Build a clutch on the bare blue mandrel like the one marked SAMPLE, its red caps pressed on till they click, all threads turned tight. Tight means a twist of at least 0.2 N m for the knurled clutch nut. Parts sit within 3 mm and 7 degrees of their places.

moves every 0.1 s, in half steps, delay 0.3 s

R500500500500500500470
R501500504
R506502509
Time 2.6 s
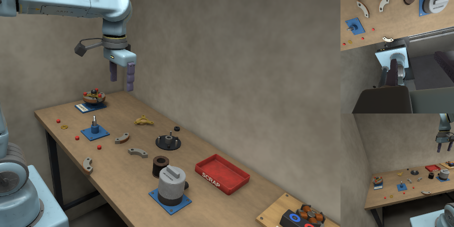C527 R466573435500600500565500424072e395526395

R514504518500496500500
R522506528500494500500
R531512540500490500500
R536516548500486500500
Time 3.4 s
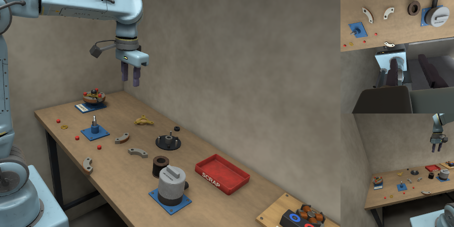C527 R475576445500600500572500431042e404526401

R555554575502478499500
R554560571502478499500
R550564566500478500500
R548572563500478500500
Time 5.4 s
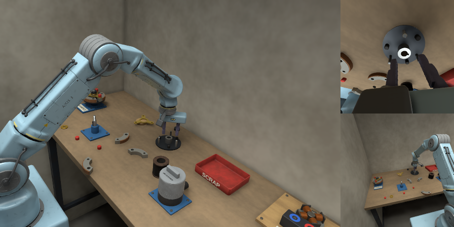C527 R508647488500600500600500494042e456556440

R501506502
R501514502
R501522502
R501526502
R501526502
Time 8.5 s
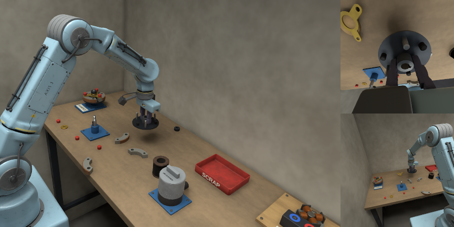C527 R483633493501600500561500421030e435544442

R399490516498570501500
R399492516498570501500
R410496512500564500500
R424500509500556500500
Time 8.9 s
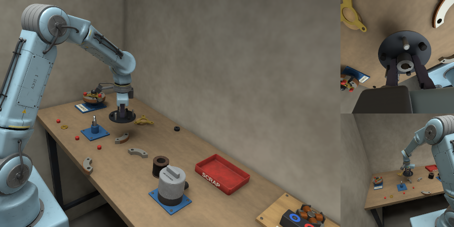C527 R461630497501600500510500401030e420538441

R443500508500542500500
R458502508500528500500
R474504504500516500500
R484506502
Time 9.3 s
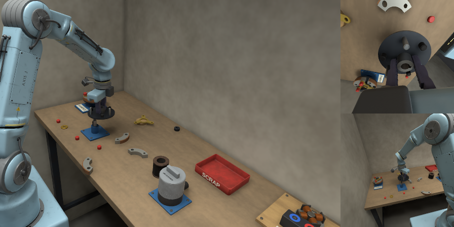C527 R442630500501600500465500406030e408536440

R494504500
R498502501498500501500
hold
hold
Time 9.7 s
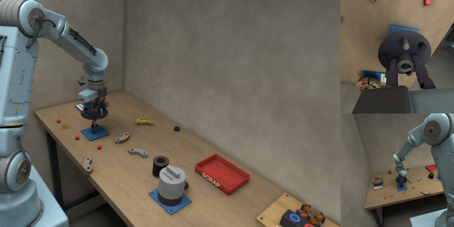C527 R437631501501600500455501410030e405536440

hold
R501500497
R501504497500498500500
R501508497
R499510498
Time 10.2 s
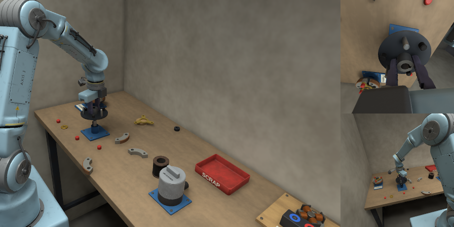C527 R437632501501600500455500411030e405536441

R499516498
R500522500
R500522500
R500518500
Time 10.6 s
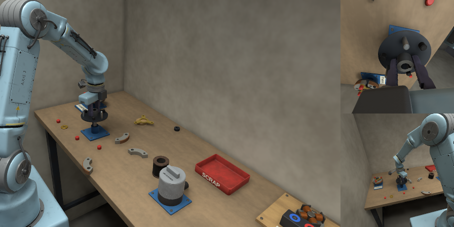C527 R437635501501600500456500410030e405536442

R499518498
R501522497
R501522497
R499522498
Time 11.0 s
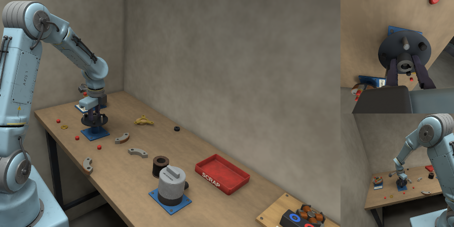C527 R437640501501600500456500410030e406538445

R499514498
R500506500
hold
hold
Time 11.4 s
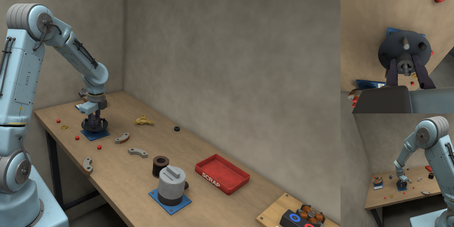C527 R437645501501600500456500410030e407539448

R501502497500500500510
R501502497500500500506
hold
R500502500
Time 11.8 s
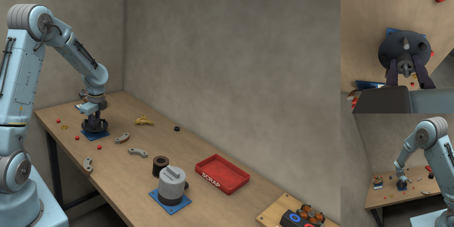C527 R437645501501600500456500410030e407540448

R500500500
R501494502
R501488502
R500484500
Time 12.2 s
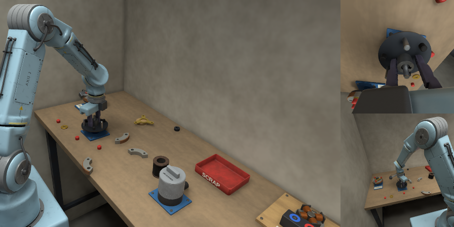C527 R437646501501600500456500410036e407540448

R500476500
R500464500
R499454498
R502452493500502500500
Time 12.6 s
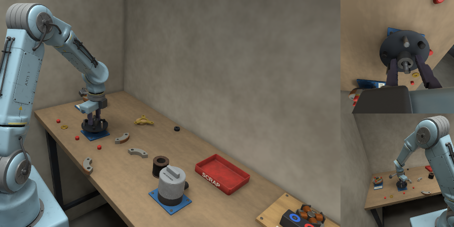C527 R437643501501600500456500410036e407539447

R503462471497512499500
R507478437493526498500
R512490409490538497500
R515500397490546497500
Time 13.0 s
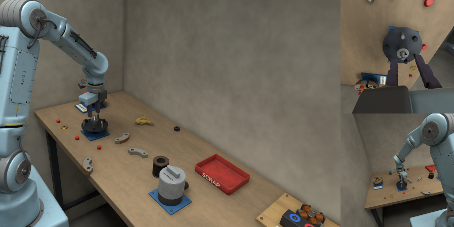C527 R437633499501600500454500411036e405536442

R514508389490550495500
R514514389489550494500
R514522393490550491500
R515530395490548491500
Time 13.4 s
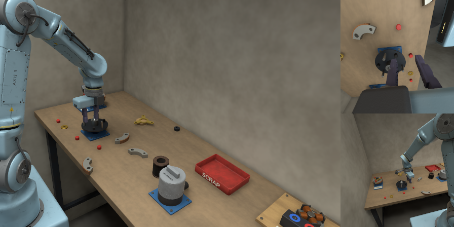C527 R439632479501600493430496429036e404531430

R513540402490546491500
R512548420490542491500
R506552444493536492500
R503548469493526494500
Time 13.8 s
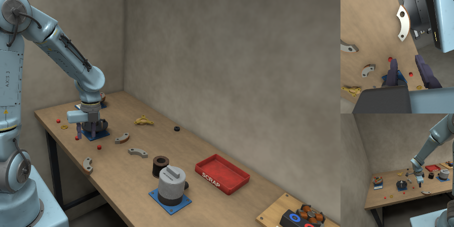C527 R442638455503599485408497460036e404529421

R502538484497514497500
R502526493499506498500
R500516496
R500508500
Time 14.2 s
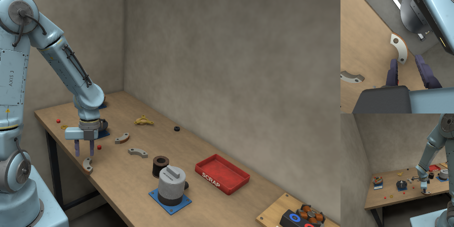C527 R443648445504598478401500483036e405530427

R500504500
hold
hold
hold
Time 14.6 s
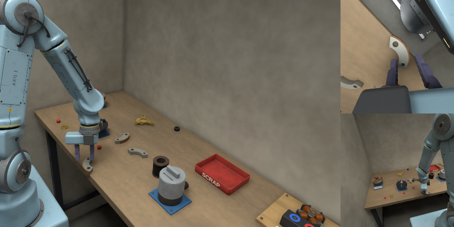C527 R443651444504598478401501485036e406532431

R502506499
R501514497
R498520494
R498522494
R499516496
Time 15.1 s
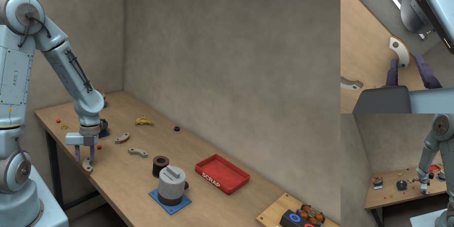C527 R444653444504598479401501485036e407532432

R499508498
hold
hold
R500500500501500502464
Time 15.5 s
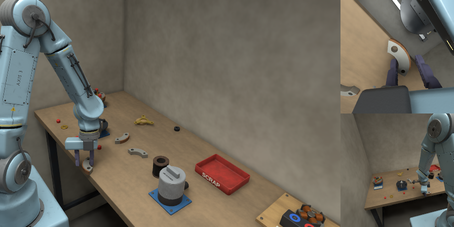C527 R443656443504598478401501484036e408534436

hold
hold
hold
hold
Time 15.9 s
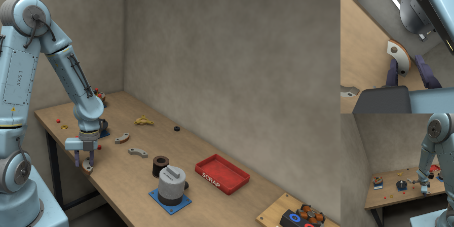C527 R443657443503598479401500485033e409534436

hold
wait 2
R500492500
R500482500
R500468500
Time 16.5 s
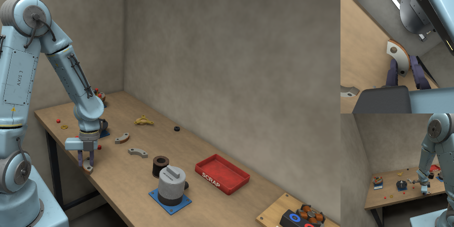C527 R443657443503598479401500484025e409534436

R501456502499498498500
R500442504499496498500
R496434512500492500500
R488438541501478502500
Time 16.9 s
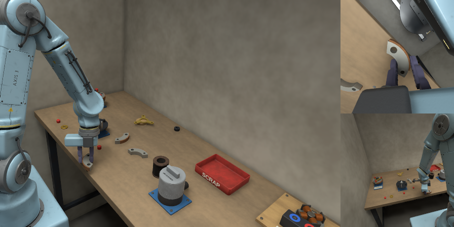C527 R443651443503598479401500484025e407532432

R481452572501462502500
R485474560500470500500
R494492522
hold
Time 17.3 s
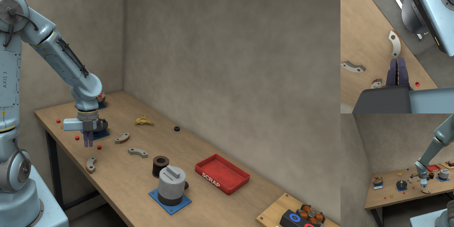C527 R442638449506598480404500472000e403528418

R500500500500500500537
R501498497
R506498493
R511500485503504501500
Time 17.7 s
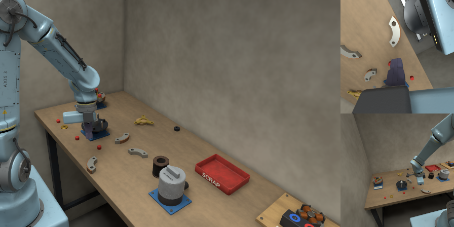C527 R440636455508598481407500463000e402528419

R515504477504508500500
R520512469507514502500
R523526465510518503500
R522538468510520503500
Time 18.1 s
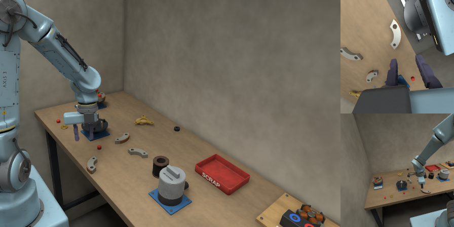C527 R442636452507598482406500465037e402528417

R516550474510520503500
R510548483510518503500
R507540491507514502500
R501528497504508500500
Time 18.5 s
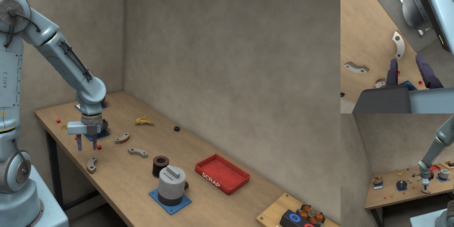C527 R446642445503599488402501478037e405528418

R500520500
R499512498
R500506500
hold
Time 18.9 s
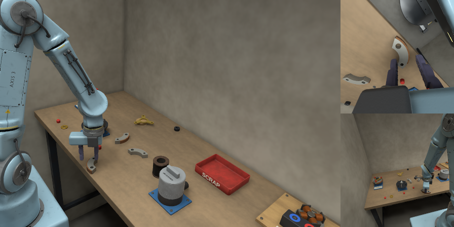C527 R447650443502600492401501487037e409530425

hold
hold
R500506500
R498514501
R497520499
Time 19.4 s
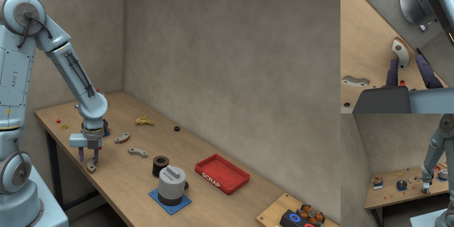C527 R447652443502600492401501487037e410531427

R497520497
R499516498
R500508500
hold
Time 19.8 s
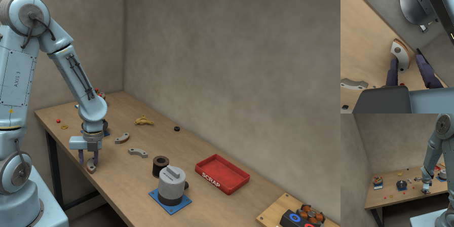C527 R447655443502600492401501487037e411532430

hold
R498500501501500502463
hold
R500500500
hold
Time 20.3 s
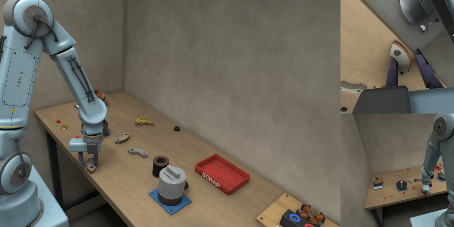C527 R447656443502600492401501487037e413533432

hold
hold
hold
hold
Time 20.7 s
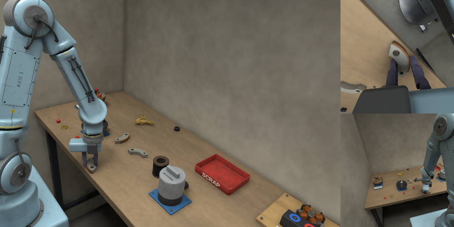C527 R447657443501600492401500487025e413533431

R500494500
R500486500
R501472502500494500500
R498462507500486500500
R493450520500478500500
R488444535500470500500
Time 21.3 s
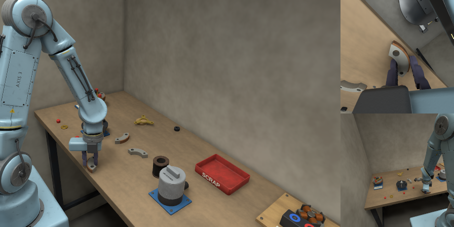C527 R447655443501600492401500486025e412532430

R483444554500460500500
R477450572500456500500
R472458586500452500500
R468470592501450502500
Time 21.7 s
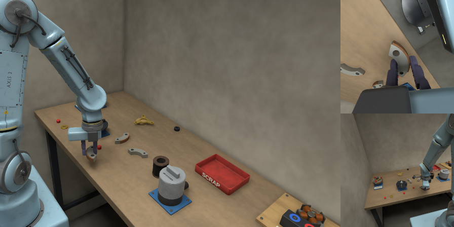C527 R445645448502600493404500471025e407529420

R469480596501450502500
R468486594500452500500
R470494587500456500500
R477500572500464500500
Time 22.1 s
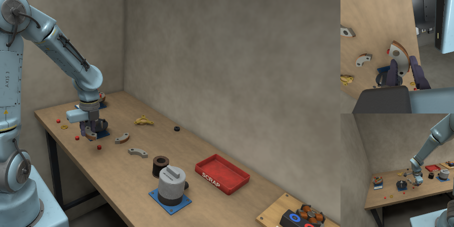C527 R440636466504600494421500438025e403529421

R483504554502474499500
R486506540502482499500
R492506523500490500500
R496508512
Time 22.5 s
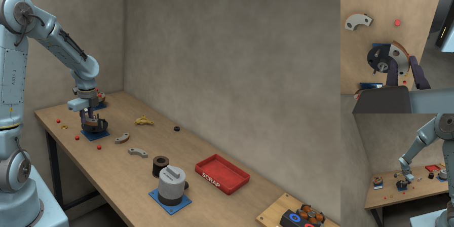C527 R434634484506600495446499416025e402531431

R500506504
hold
R500500500
hold
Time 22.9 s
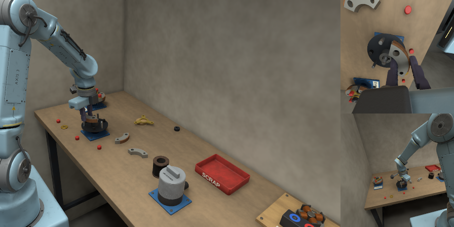C527 R432636490507600496453500412025e402533435

hold
R499502498
R499506498
R499510498
R502512499
